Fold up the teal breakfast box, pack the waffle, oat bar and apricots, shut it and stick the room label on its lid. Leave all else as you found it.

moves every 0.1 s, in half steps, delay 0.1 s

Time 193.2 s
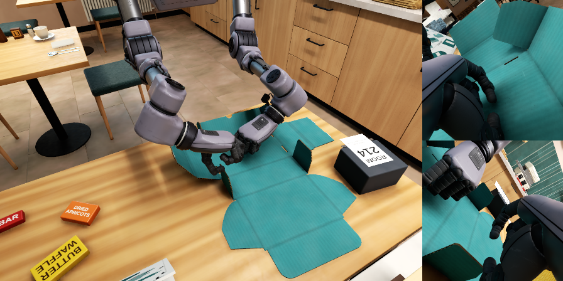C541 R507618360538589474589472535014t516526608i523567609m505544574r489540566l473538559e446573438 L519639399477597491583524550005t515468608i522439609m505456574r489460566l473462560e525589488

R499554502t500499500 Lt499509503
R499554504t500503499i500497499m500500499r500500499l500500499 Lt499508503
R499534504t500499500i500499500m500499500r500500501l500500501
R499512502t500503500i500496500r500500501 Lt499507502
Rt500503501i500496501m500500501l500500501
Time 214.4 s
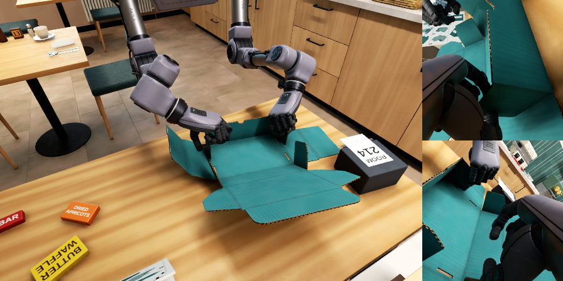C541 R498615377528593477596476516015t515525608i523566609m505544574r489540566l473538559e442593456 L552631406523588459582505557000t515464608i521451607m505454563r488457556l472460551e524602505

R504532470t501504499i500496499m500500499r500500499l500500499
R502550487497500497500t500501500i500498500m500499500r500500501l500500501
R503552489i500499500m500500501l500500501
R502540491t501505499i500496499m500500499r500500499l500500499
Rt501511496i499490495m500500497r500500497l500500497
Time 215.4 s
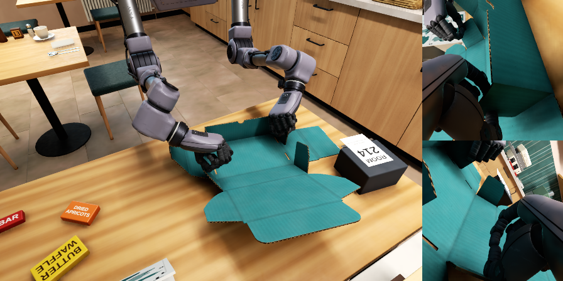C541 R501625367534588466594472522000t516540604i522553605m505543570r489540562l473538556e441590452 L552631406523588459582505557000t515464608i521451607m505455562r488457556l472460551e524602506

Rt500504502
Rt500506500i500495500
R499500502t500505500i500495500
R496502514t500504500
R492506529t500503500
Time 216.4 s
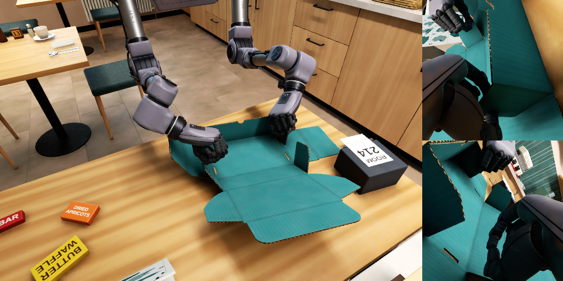C541 R498627376534588466594472522000t515540608i521550609m505543571r489540563l473538557e438598462 L552631406523588459582505557000t515464608i521451607m505455562r488457556l472460551e524602506

R492528536r500501498
R493522525t500502499i500498498
hold
hold
R500500500i500498499
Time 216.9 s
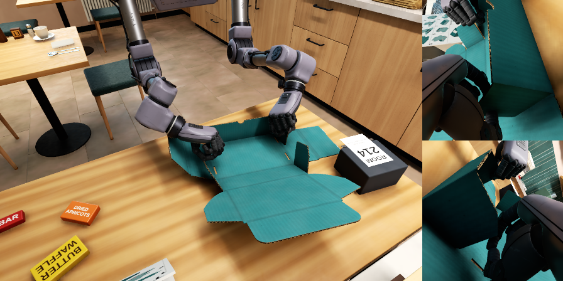C541 R497632384534588466594472522000t515540608i521550609m505543569r489541561l473538555e436602469 L552631406523588459582505557000t515464608i521451607m505455562r488457556l472460551e524602506

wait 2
R498500499
hold
Lt505484492i499512492
hold
Ri500498499
R500488500501500502500t501501499i500499499
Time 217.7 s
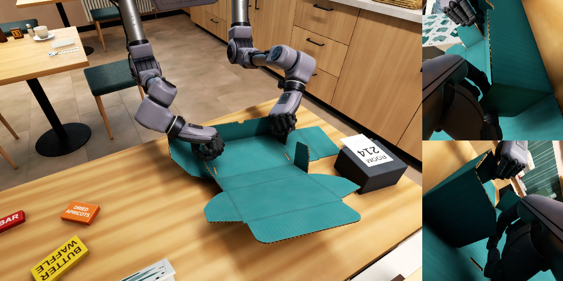C541 R497632383534588466594472522000t515540608i521550609m505543569r489541561l473538555e436602468 L552631406523588459582505557000t515464608i521451607m505455562r488457556l472460551e524602506

R499454496t500495500i500506500m500500501r500500501l500500501
R495426485506498505500t500487501i501515501m500500504r500499504l500499503
R487428456517494514500t500484501i502519501m500500505r500499505l500499504
R481446428523492520500i501514500m500500504
R480476412522494518500
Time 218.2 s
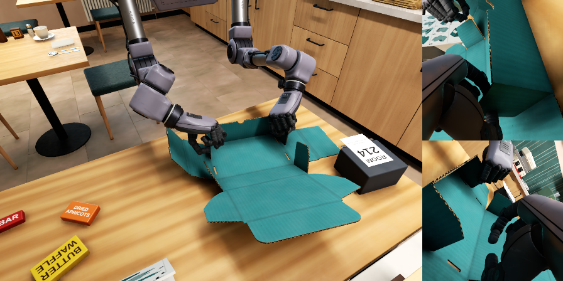C541 R496620379530591472594476522010t515529609i522564610m505543572r489540564l473538558e438597460 L552630406523588459582505557000t515464608i521451607m505455562r488457556l472460551e524601505

R483504422517496514500t500500499i500500499
R497526453t500502500i500498500
R509542483
R515550500t500501500i500499500
R512542499t501505498i500495498m500500499r500500499l500500499
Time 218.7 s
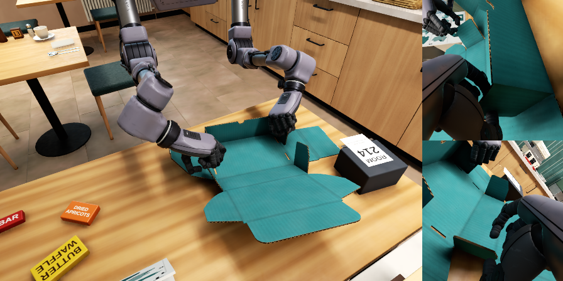C541 R493622364521596484596483523016t515525609i523568610m505543574r489540566l473538559e442578440 L552631405523588459582505557000t515464608i521451607m505455562r488457556l472460551e524602506

R508524498t500500499i500498500m500501500r500500501l500500501
R502508501t500500499i500498500r500500501l500500501
Rt500506499i499494498m500500498r500500498l500500499
Rt500498501i500500501m500499500r500500499l500500499
Rt500501501i500498501m500500501l500500501
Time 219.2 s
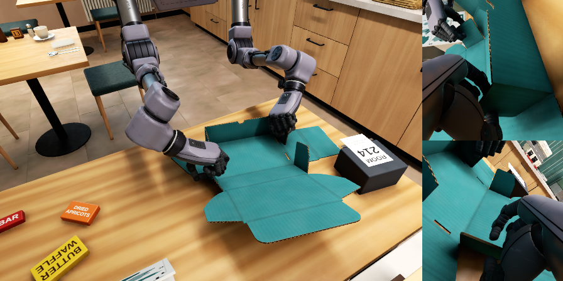C541 R495627363521596484596483523011t516528607i522564609m505544573r489540566l473538560e443577440 L552631406523588459582505557000t515464608i521451607m505455562r488457556l472460551e524602506

Rt500502501i500497501r500500501l500500501
hold
Rt500504500i500495500
Rt500504500i500495500
R498500501t500504500i500495500
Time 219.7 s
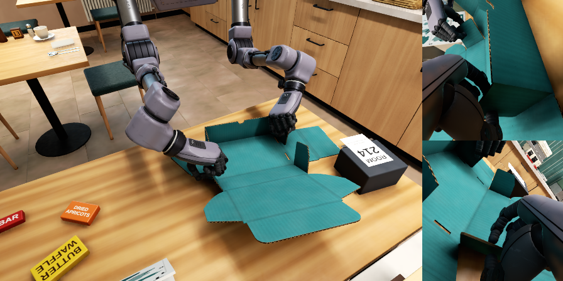C541 R495627363521596484596483523005t516532608i522559609m505544574r489540566l473538560e443577440 L552631406523588459582505557000t515464608i521451607m505455562r488457556l472460551e524602506

Ri500495500
Rt500503500i500495500
Rt500504500i500496500
Rt500500499i500499500
Rt501506497i500494496m500500498r500500499l500500498
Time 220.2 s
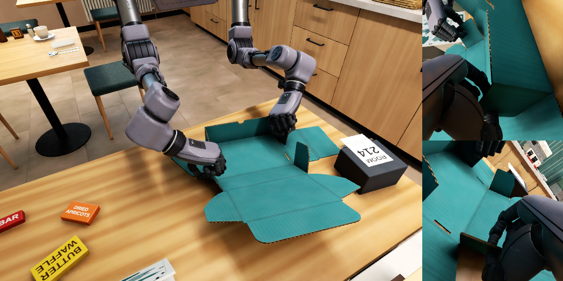C541 R495627363521596484596483523000t516536609i521552610m505544574r489540566l473538560e443577440 L552631406523588459582505557000t515464608i521451607m505455562r488457556l472460551e524602506

Rt502512493i499488491m500500497r500500497
Rt503516491i499485489m500500497l500500497
R501500504t502515492m500500497r500500497
R512498513500502500500t503516492i499485489m500500497r500500497l500500498
R522496525498504499500m500500497l500500498
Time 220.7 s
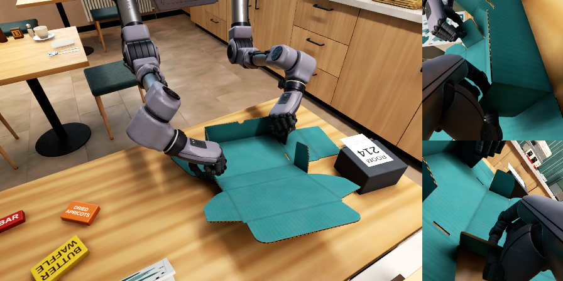C541 R496627364522596484596482523000t515537608i521551609m505545571r489540562l473538556e443577440 L552631406523588459582505557000t515464608i521451607m505455562r488457556l472460551e524602506

R525500536495508497500i499486490m500500497r500500497l500500498
R527504542494514495500i499488491m500500497l500500498
R526512546494524493500t504518491i499490492m500500497r500501497l500501498
R524518551491530492500i499492494m500500497l500501498 Lt506484492i499513491
R518526553487532491500i499491493m500500497r500501498l500501498
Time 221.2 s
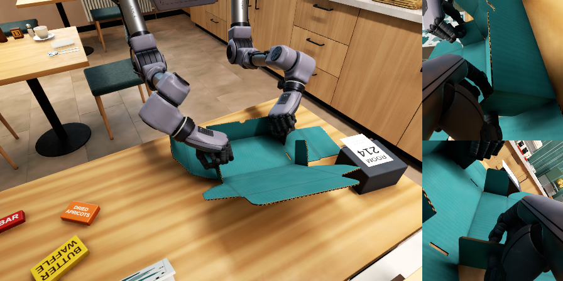C541 R501625371521594473598481510000t512533608i521545607m505548569r488541558l473538553e445589453 L552631405523588459582505557000t515464608i521451608m505455562r488457556l472460551e524602506

R511532551487522491500m500499498r500501499
R495536547491500490500r500501499l500501499
R481538541495482491500m500498500r500502499
R472540531499470490500l500501499
R474536524501470489500
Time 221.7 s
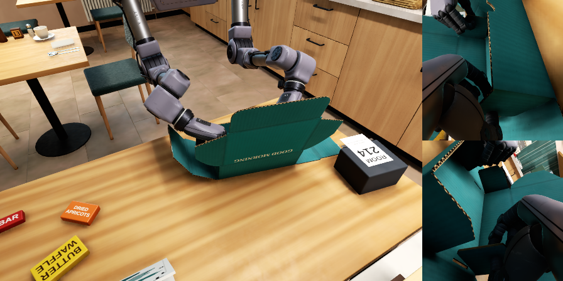C541 R499629381525589462597476508000t508532608i521544606m505551567r488543556l472539551e444601471 L552631405523588459582505557000t515464608i521451608m505455562r488457556l472460551e524602506

R483524513502482493500
hold
R500516506505496496500
R500516506
hold
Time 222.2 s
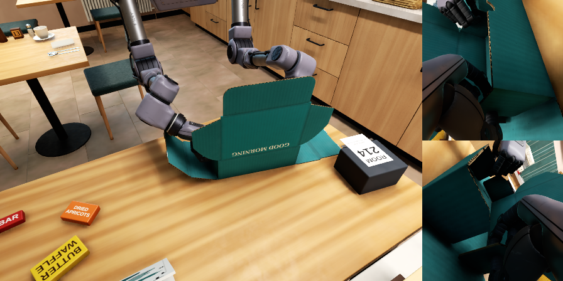C541 R497630382532588463595474519000t508533608i521544606m505551568r488543556l472540551e438602469 L552631405523588459582505557000t515464608i521451608m505455562r488457556l472460551e524602506

Rm500497500
R502516508 L499510504503498503500
R505516509504502499500 L499510504514498511500
R509514510 L501510504523498516500
R514514513505502496500 L503510503528500519500
R514514511505504496500 L501510504529500521500
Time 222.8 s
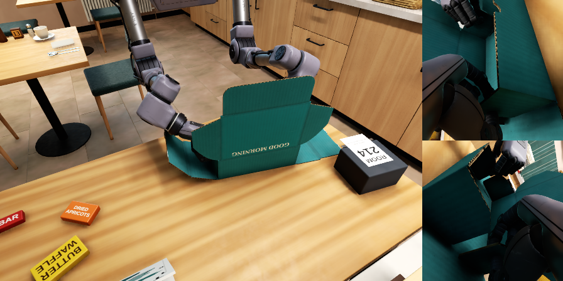C541 R497630382531588463595474518000t508533608i521544606m505551568r488543556l472540551e439602470 L552631405518593467581506558000t515464608i521451608m505455562r488457556l472460551e527600503

R514512511 L501512504529498521500
R514512513505502496500 L504512505529498521500
Rt510521490 L504512505529498521500
L504514505529498521500
Rm500498500 L504516505527498521500
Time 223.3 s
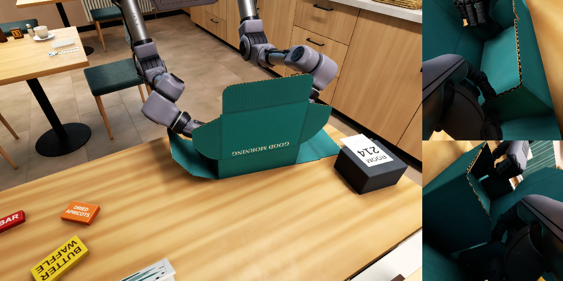C541 R499630383530588462595474514001t508532609i521544606m505551568r488543556l472540551e441603473 L552631406500600492580505560000t515464608i521451608m505455562r488457556l472460551e537592493

L502518506527496519500
L500520506519498513500t503483490i499512491
hold
L494522508509500503500
hold
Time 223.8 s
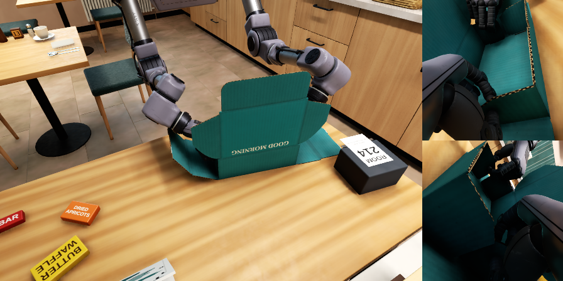C541 R500631384530588462595473514001t508532609i521544607m505552569r488543556l472540551e441603473 L552631406488599504578507562000t515464609i521451608m505455562r488457555l472461550e542586488

hold
Rt507514494i500495495m500498500
Rt502504499i500499499m500499500
Rt500499500i500501500m500500501
Rm500500501
Rt500499500
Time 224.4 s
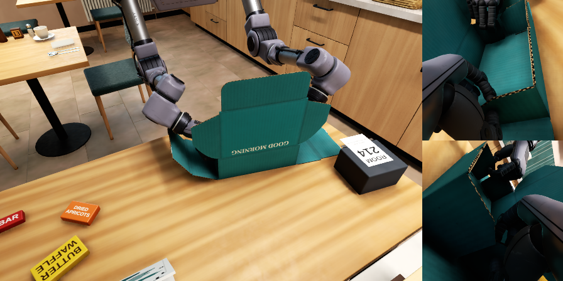C541 R500631384531588463595473514003t507530609i521545607m505551569r488543556l472540551e441603473 L552631406489599504578506563000t515464609i521451608m505455562r488457555l472461550e542586488

Ri500501501
Rt502497500i501505502m500499500r500499501l500500501
Rt505495499i501511502m500496502r500498504l500499504
Rt507494499i501514501m500496501r500497506l501498505
Rt507497499i501511501m500496501r500498507l501498506
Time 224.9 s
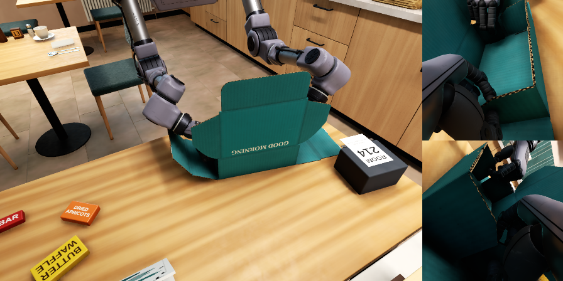C541 R501631384531588464595472515011t510525608i521553609m505549571r488542558l473539553e441603472 L552631406489599504578506563000t515464609i521451608m505455562r488457555l472461550e542586488

R493494504t504499500i501507501m500497501r500499507
R484470515t501498501i500507501m500497501r500500507l500500503
R474444526t500497500i501506500m500497501r500500506
R472430531t500498500m500497503r500500501l500500501
R464432525504498499500t500501500i500502500m500498502
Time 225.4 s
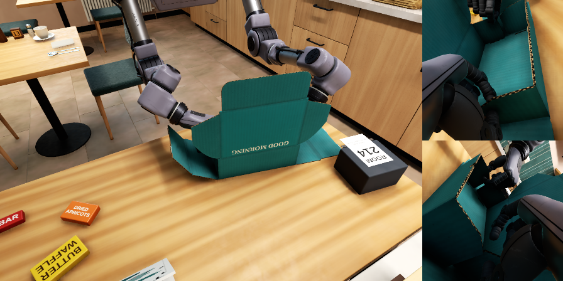C541 R497623388531588463595472515019t515521608i523566609m505544573r489540568l473538559e440604474 L553631406489599504578506563000t515464609i521451608m505455562r488457555l472461550e542586488

R443438506514492490500m500500501
R422442492523486481500t500503500
R413444486529482477500
R414444486531482476500t500502500
R414444486530482474500
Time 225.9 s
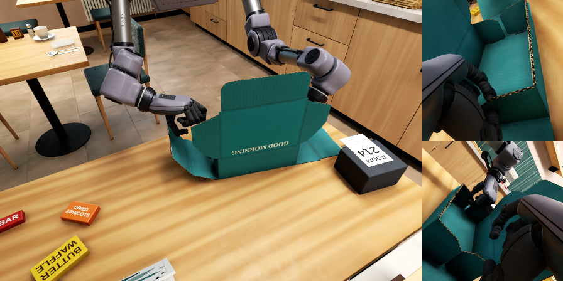C541 R481607389545587482589458518017t515524608i523567610m505544574r489540566l473538559e418602465 L552631406489599504578506563000t515464609i521451608m505455562r488457555l472461550e542586488

R421450488527484478500t500501500
R454472493515492487500
L496522507
hold
hold
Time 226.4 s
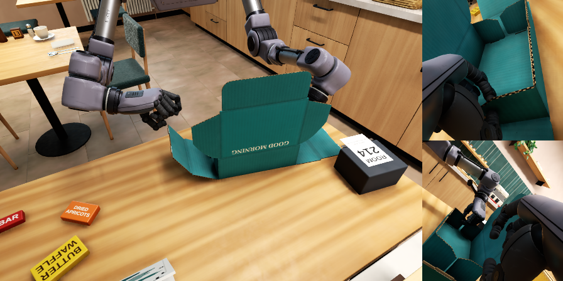C541 R470598387557582498581444518015t515525608i523567610m505544574r489540566l473538559e399592455 L553631406488599504578506563000t515464609i521451608m505455562r488457555l472461550e542586488

hold
hold
R496500501
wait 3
Ri500501501
Rt500497504i500506507m500500506
Rt499485514i501519515m500506526
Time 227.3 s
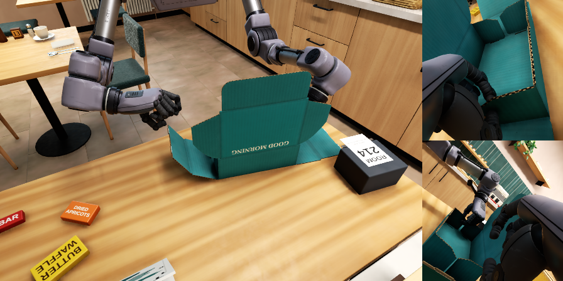C541 R470598387557582498581444518016t515525608i523568610m505544574r489540566l473538559e399592455 L553631406489599504578506563000t515464609i521451608m505455562r488457555l472461550e542586488

Rt500474516i502530514m500531545
R496500501t500470509i502526506m500555541
Rt501479501i502517499m500551522
Rm500533505
Rt500494499m500514500
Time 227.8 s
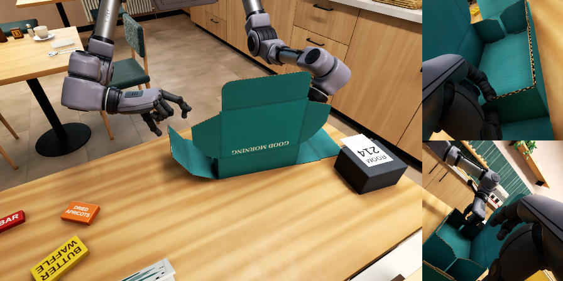C541 R469598387557582498581444518089t515493624i526602625m505592625r489540566l473538559e399592455 L553631406489599504578506563000t515464609i521451608m505455562r488457555l472461550e542586488

hold
Ri500501500
R494504502501500498500t500507501i499494501m500498500
R483514499500502494500t500511501i499490501m500494500
R470522498499502490500t500512501i499488501m500491500
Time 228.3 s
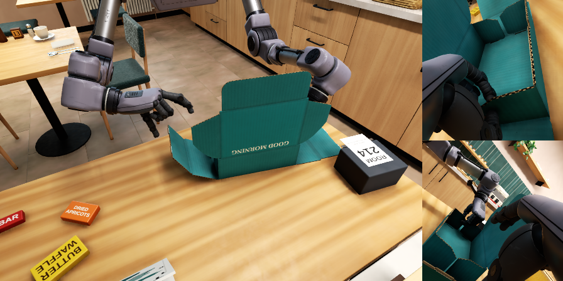C541 R469599387557582499581444518096t515489623i526604625m505606625r489540566l473538559e398592455 L553631406489599504578506563000t515464609i521451608m505455562r488457555l472461550e542586488

R464526498498504486500t500510500i499490500m500489500
R464528498500504485500t500510500i499490500m500489500
R464528498500504485500t500510500i499490500m500489500
R464528498500504485500i500495500m500489500
R464528498500502487500t500506500i500495500m500494500
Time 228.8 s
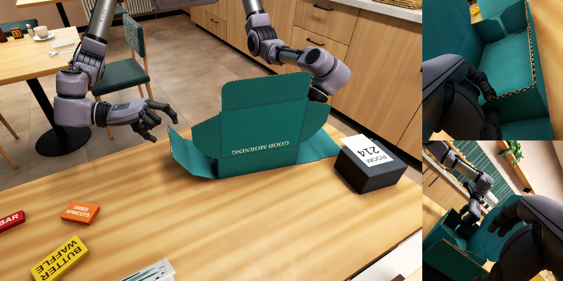C541 R461605386567574496574435516065t515507624i524586626m505589625r489540566l473538559e389591458 L553631406489599504578506563000t515464609i521451608m505455562r488457555l472461550e542586488

R466528498499502488500t500504500i500496500m500495500
R470530496499504488500t500504500i500498500m500498500
R472534498499504488500t501518498i499492499m500491498r500500498l500500499
R477536500500502492500t500501500i500499500m500498500r500500499l500500501
R484538503500502494500r500500501l500500501
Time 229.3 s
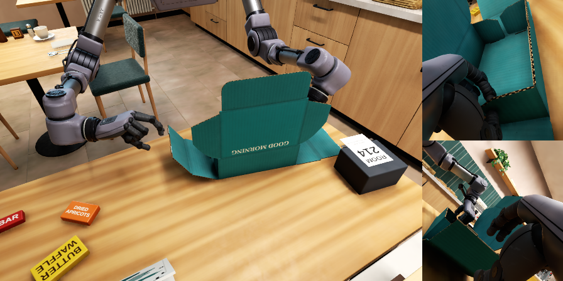C541 R454612385575566493566426514047t516517624i523579625m505580625r489540566l473538559e385590460 L553631406489599504578506563000t515464609i521451608m505455562r488457555l472461550e542586488

R494540502r500500501
R501540504500500500500
R507540504499500502500
R514534504499500504500t500498500i500502500m500501500
R536508508504496505500t500497500i500503500m500503500
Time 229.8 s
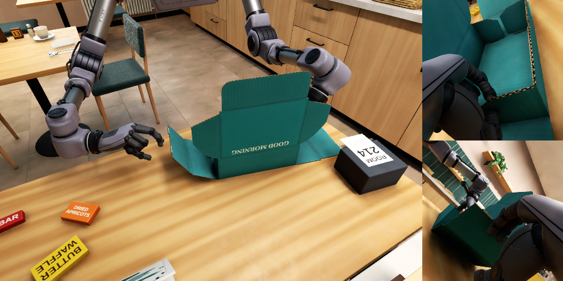C541 R453623386577564492564425514050t515514624i523579626m505580625r489540566l473538560e389592460 L553631406489599504578506563000t515464609i521451608m505455562r488457555l472461550e542586488

R558484512506492505500t500499500i500501500m500501500
R569472515507492502500t500496500i500503500m500504500
R572472516508492500500t500498500i500501500m500502500
R572476516508492493500t500495500i500505500m500505500
R571480514507494489500t500499500i500502500m500501500
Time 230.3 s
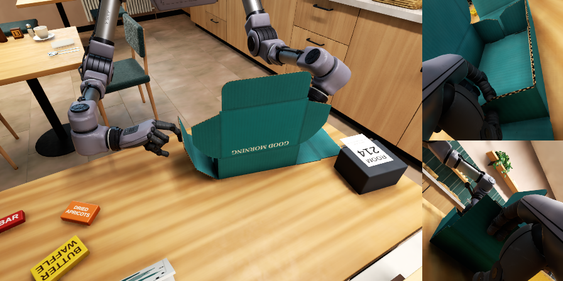C541 R468620389576565500565425514058t515511624i524583626m505583625r489540566l473538560e398595460 L553631406489599504578506563000t515464609i521451608m505455562r488457555l472461550e542586488

R567486516509494487500t500496500i500505500m500504500
R563492515507496488500t500499500i500503500m500501500
R567496516505496494500t500495500i501507500m500505500
R572500518501496504500t500498500i500504500m500501500
R561502515499496517500t500498500i500504499m500502500
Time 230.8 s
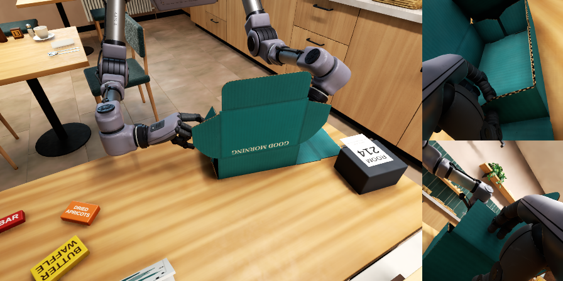C541 R487616393581558508557419512066t515507624i524588626m505587625r489540566l473538560e412598459 L552631406489599504578506563000t515464609i521451608m505455562r488457555l472461550e542586488

R541506511496498530500
R524508505494500537500i500499500
R518510505493500540500t500501500i500497500m500498500
R514512504492498538500t500506500i500496500l500500499
R510514505492498538500t500509500i500495500m500496500r500500498l500500498
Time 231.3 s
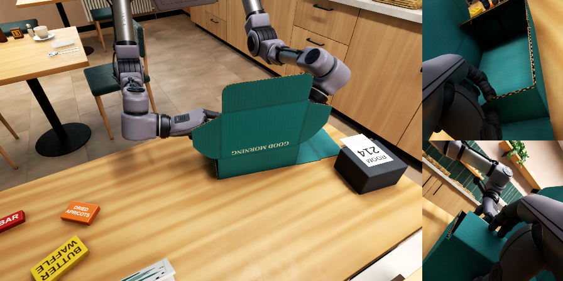C541 R497618395564577507575436516070t515504624i524590625m505589625r489540566l473538560e424600461 L552631406489599504578506563000t515464609i521451608m505455562r488457555l472461550e542586488

R508516506492500538500t500509500m500496500
R506516505492500536500t500508500i500496501m500495500r500500498l500500498
R503518503491500534500t501507500i500496500m500495500
R503516503493500533500t501507500i500495500m500495500
R501516504495500531500i500495500r500500499
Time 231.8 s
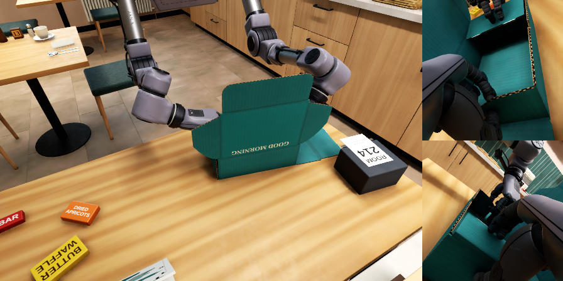C541 R499622395536593501591465520059t515511624i524585625m505585625r489540564l473538557e437599463 L552631406489599504578506562000t515464609i521451608m505455562r488457555l472460550e542586488

R501516504495500526500t500506500i500495500m500496500
R499512504497500518500t500506500m500496500
Rt500506500i500496500m500496500
Rt500506499i500496500m500496500
Rt500506499m500495500
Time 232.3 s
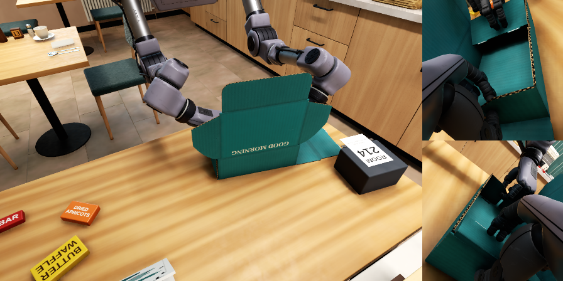C541 R499624395518598497596483521051t515515624i524581625m505581625r489540563l473538557e446597464 L552631406489599504578506562000t514464609i521451608m505455562r488457555l472460550e542586488

R497506503500498500500t500507500i500496500
Rt501507500r500501499l500501499
hold
R499504502r500501498l500501498
Rr500500498
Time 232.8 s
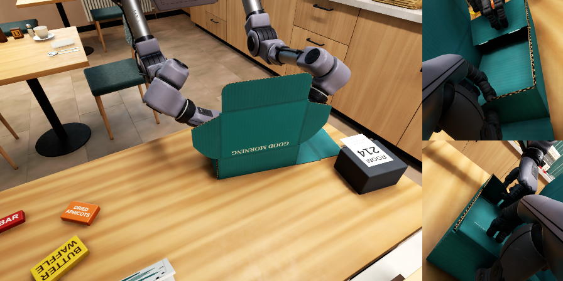C541 R498624395518598497596483521047t515517625i523579625m505579625r489541562l473538556e445597464 L552631406489599504578506562000t514464609i521451608m505455562r488457555l472460550e542586488

R499506502499500504500t500506499r500500498l500500498 Lt505478486i499516486
R499510502498500513500t500507499i500497500m500497499r500500498 L496520507t505476484i499518484
R497514503497500520500t500508499i500495500m500495499r500500499 L496518507t505474483i498520483
R496516501496500520500r500500501l500500501
R496512501496500516500i500495499m500496499r500500502 L496516507
